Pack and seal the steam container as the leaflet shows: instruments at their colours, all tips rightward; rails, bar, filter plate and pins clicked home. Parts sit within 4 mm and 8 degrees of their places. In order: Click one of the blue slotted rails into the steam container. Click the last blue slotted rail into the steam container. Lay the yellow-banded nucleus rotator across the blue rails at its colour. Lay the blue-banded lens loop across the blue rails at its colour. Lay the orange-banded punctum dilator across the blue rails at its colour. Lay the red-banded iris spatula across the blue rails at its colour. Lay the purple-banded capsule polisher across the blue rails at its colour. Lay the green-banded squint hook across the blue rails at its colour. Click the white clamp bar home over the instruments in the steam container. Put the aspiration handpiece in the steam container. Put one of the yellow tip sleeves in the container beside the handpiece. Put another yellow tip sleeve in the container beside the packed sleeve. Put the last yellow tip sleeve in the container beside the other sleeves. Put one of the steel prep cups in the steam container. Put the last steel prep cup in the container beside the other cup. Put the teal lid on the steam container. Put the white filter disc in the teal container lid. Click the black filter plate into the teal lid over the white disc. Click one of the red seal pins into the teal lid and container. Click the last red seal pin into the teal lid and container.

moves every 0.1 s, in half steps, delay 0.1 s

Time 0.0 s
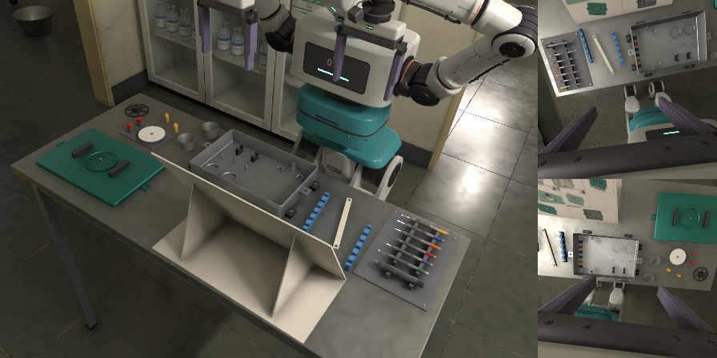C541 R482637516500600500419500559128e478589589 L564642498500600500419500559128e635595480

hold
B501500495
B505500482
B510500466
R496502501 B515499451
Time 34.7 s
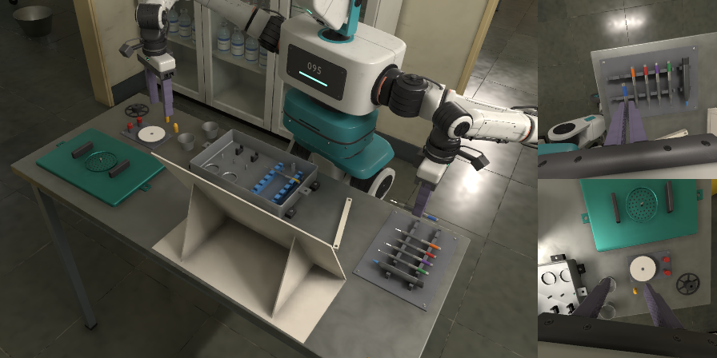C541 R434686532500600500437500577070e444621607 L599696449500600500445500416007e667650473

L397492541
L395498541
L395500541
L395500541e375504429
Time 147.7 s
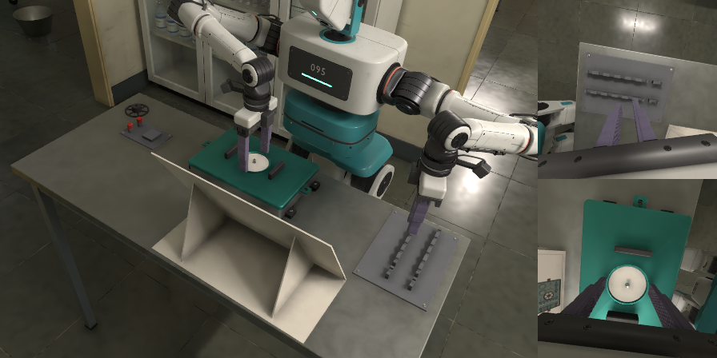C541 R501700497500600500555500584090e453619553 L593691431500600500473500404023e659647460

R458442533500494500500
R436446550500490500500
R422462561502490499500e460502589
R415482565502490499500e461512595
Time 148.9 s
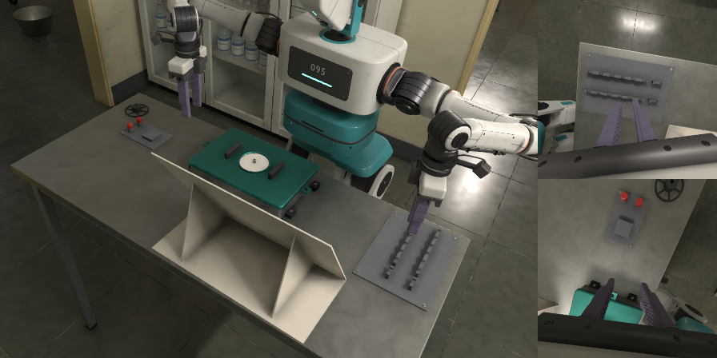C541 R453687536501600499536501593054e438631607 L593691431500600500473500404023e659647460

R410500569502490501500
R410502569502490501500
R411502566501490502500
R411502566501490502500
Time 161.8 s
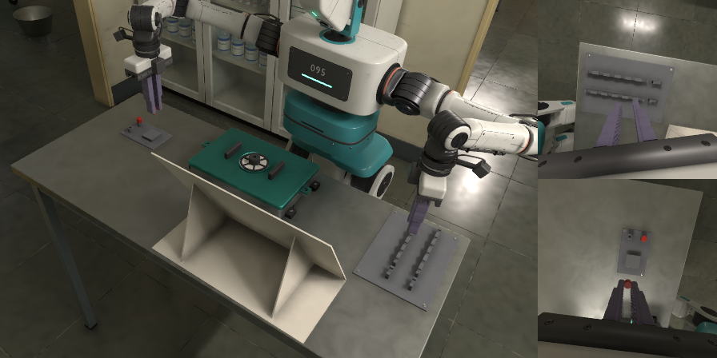C541 R434686528499600500555500584014e436635601 L593691431500600500473500404023e659647460

R594500451e503476453
R595500453e506474448
R595500453e508476441
R594500451e510478436
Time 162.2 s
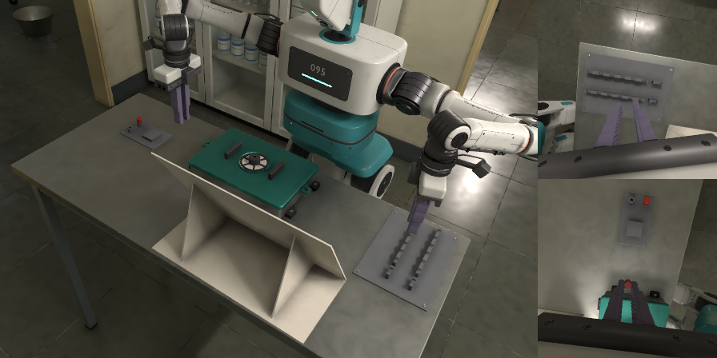C541 R453686518499600500555500584014e437630592 L593691431500600500473500404023e659647460

R594500451e515478431
R594500451e521478429
R592500452e526478427
R592500452
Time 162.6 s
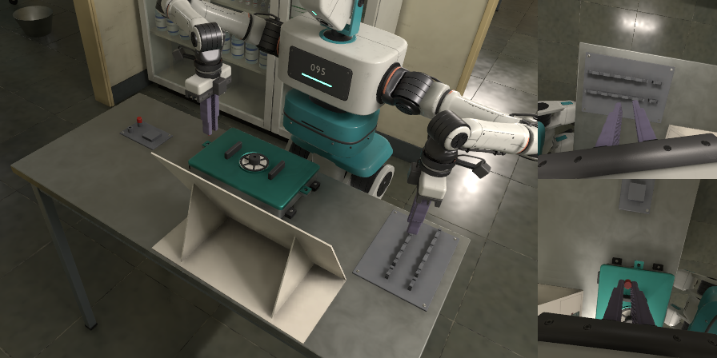C541 R473686507499600500555500584014e440625577 L593692431500600500473500404023e659647460

R594500451
R594500451
R595500453
R595500453e556484429
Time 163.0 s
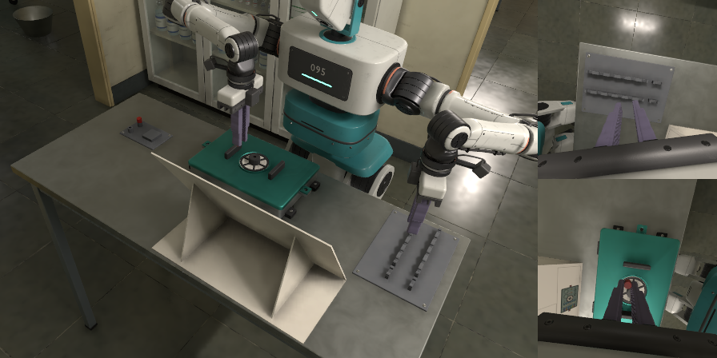C541 R497686495500600501555500584014e451621554 L593691431500600500473500404023e659647460

R592500452e561484432
R592500452
R594500451
R592506452
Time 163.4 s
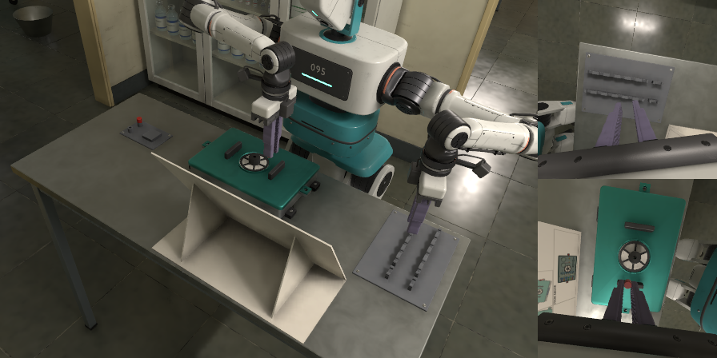C541 R515686485500600501555500584014e462618542 L593691431500600500473500404023e659647460

R591516454
R582536459
R566552464
R541552477
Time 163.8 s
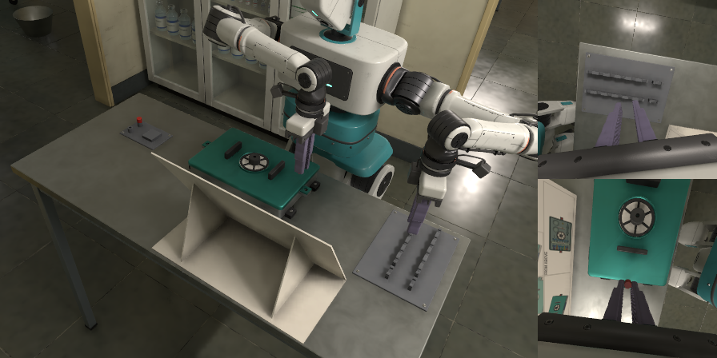C541 R535693475500600501555500584014e482622527 L593691431500600500473500404023e659647460

R516542491
R501524498
hold
hold
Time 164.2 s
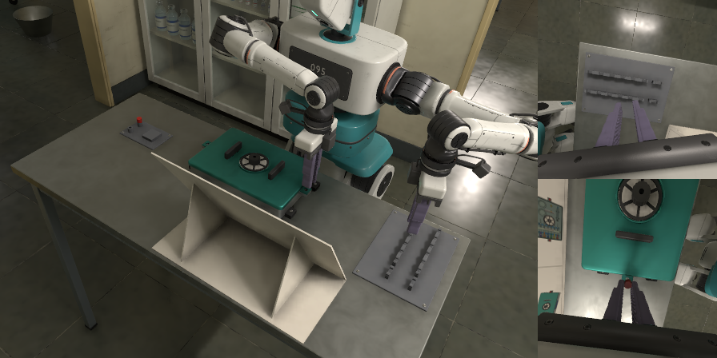C541 R537699474500600500555500584014e483625525 L593691431500600500473500404023e659647460

hold
R500508500
R500518500
R500526500
R500526500
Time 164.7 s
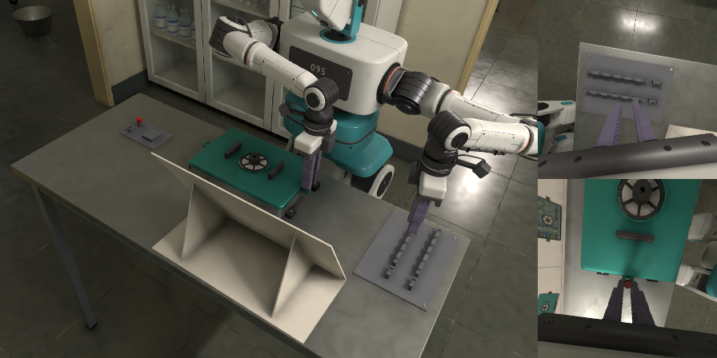C541 R537701473500600500555500584014e483626525 L593691431500600500473500404023e659647460

R500524500
R500520500
R500518500
hold
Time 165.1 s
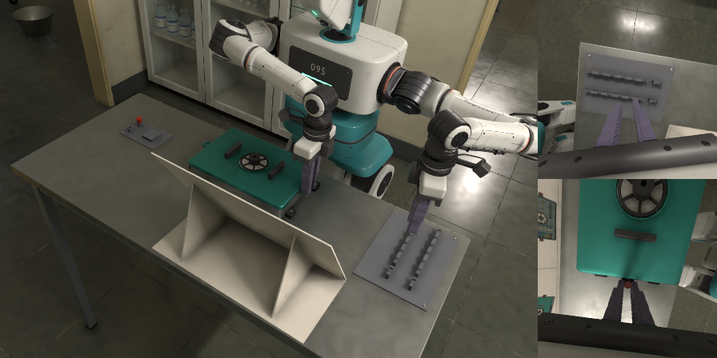C541 R537705474500600500555500584014e483628524 L593691431500600500473500404023e659647460

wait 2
R500508500
R500498500
R500496500
hold
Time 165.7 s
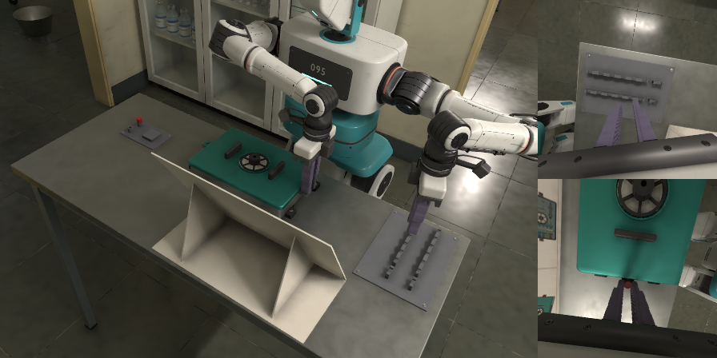C541 R537705474500600500555500584014e483628524 L593692431500600500473500404023e659647460

R499500498
R499502498
R499504498
hold
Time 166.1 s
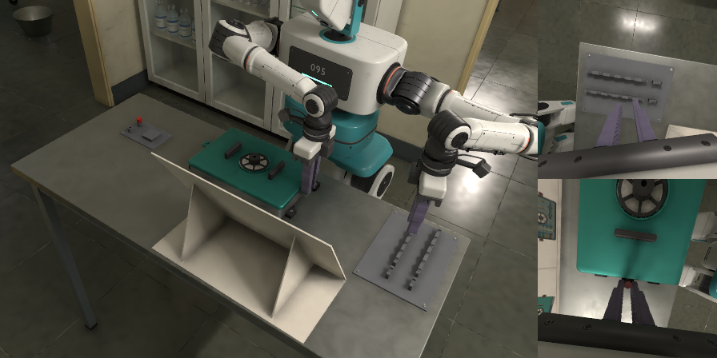C541 R537705474500600500555500584014e483628524 L593691431500600500473500404023e659647460

hold
R500504500500500500512
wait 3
R500490500
R500470500e504480507
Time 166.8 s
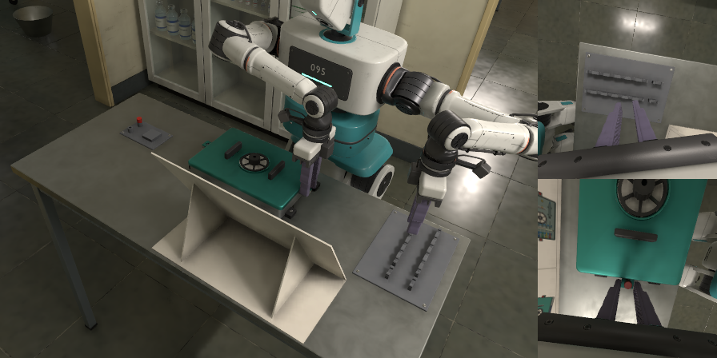C541 R537705474500600500555500584026e483628524 L593691431500600500473500404023e659647460

R487448506500500500506
R466430520
R442436536
R421462549
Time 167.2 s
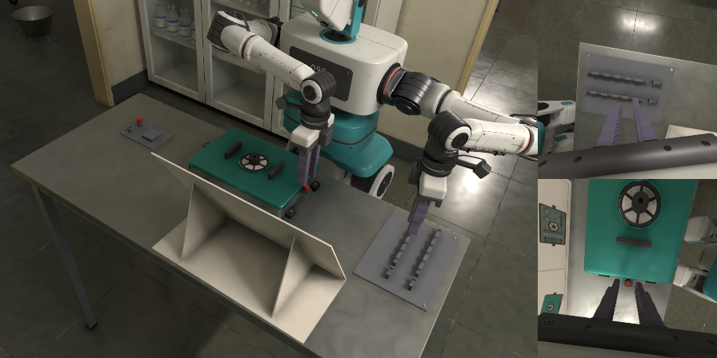C541 R534695475500600500555500584032e480622528 L593691431500600500473500404023e659647460

R408484555
R404496558
R404500558
R403502558e431502577
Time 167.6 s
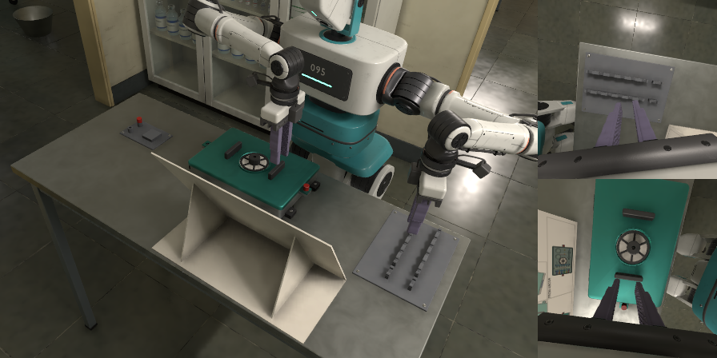C541 R515689487500600499555500584032e463619542 L593691431500600500473500404023e659647460

R403502558
R404502558
R404502558
R404502558
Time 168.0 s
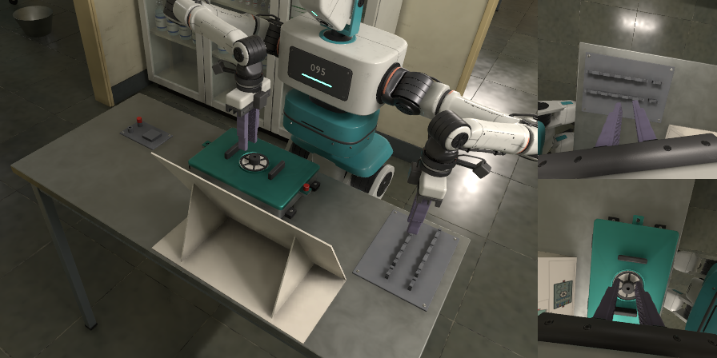C541 R494689500500600499555500584032e448621560 L593691431500600500473500404023e659647460

R404500558
R404500558e470520590
R404500558e478520588
R404500558e484524586
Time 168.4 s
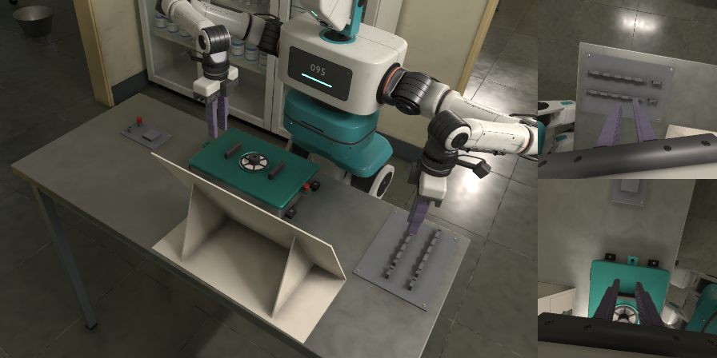C541 R473689513501600500555500584032e439627581 L593691431500600500473500404023e659647460

R404500558e488528581
R404500558e494528577
R404500556e499524567
R404500556
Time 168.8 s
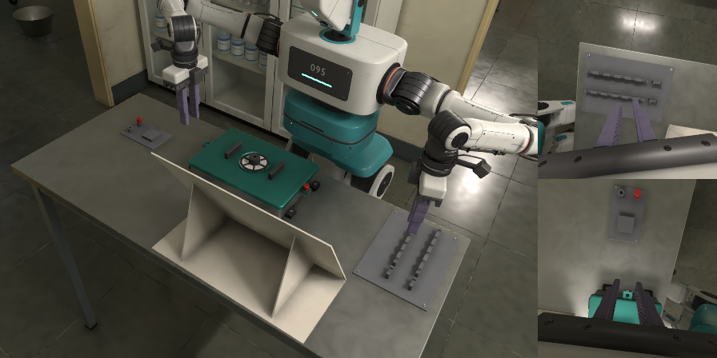C541 R452689526501600500555500584032e437633599 L593691431500600500473500404023e659647460

R404500556
R404500558
R404502558
R404506556
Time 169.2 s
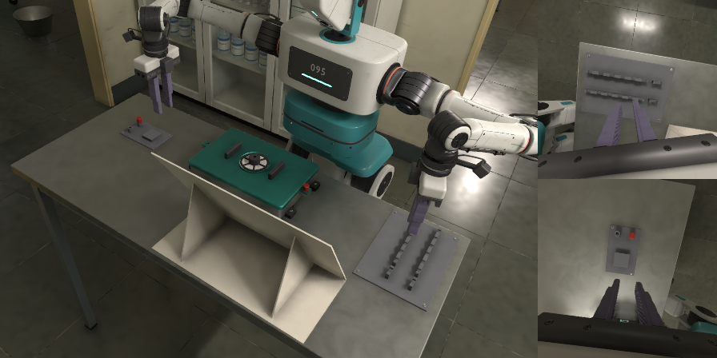C541 R431689539501600500555500584032e438639612 L593691431500600500473500404023e659647460

R413524551
R427552543
R450564527
R478556511
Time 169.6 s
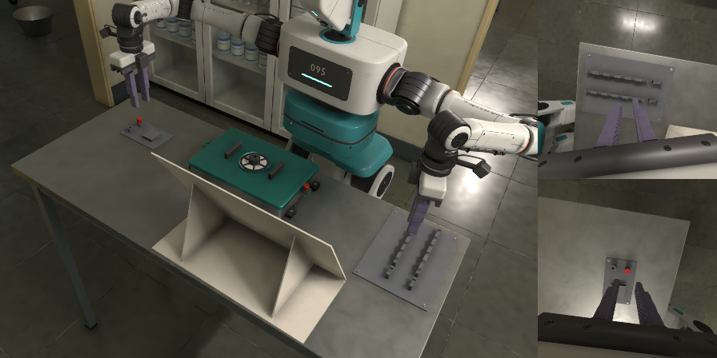C541 R412695551501600500555499584032e439644619 L593691431500600500473500404023e659647460

R496536501
R500516500
Re503492503
hold
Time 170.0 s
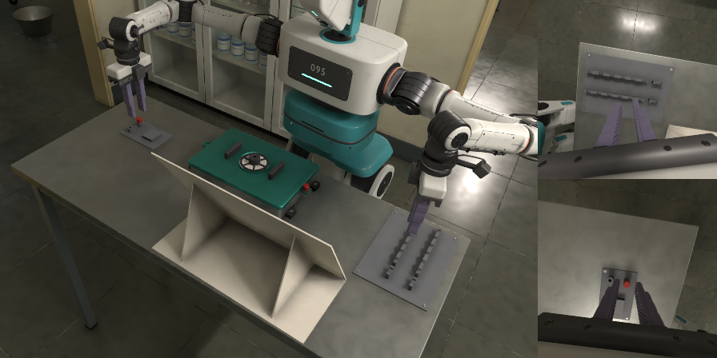C541 R410704553500600500555500584032e439646621 L593691431500600500473500404023e659647460

hold
R502500499
R500508500
R498520501
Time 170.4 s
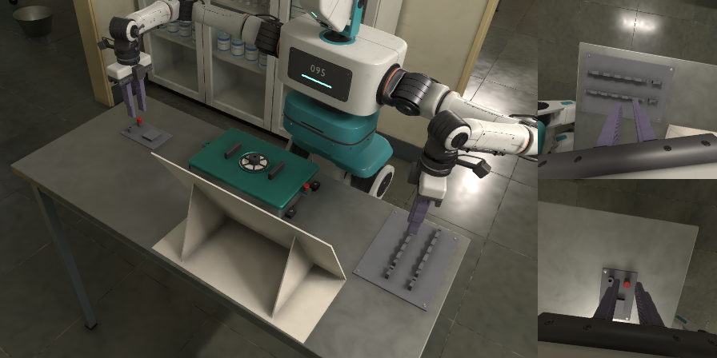C541 R410704553500600500555500584032e439645621 L593691431500600500473500404023e659648460

R498528501
R500530500
R500522500500500500468
R500512500
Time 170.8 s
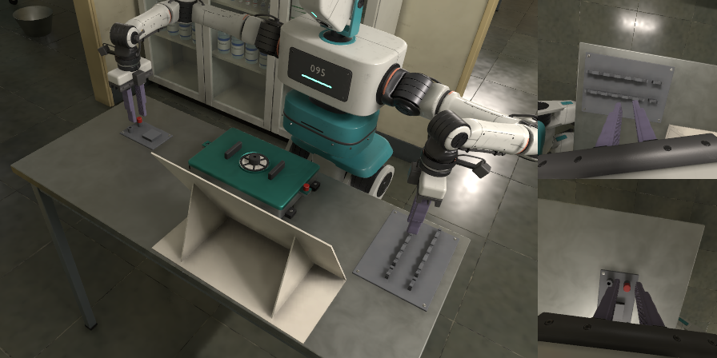C541 R409709553500600500555500584032e439647621 L593691431500600500473500404023e659648460

hold
hold
hold
hold
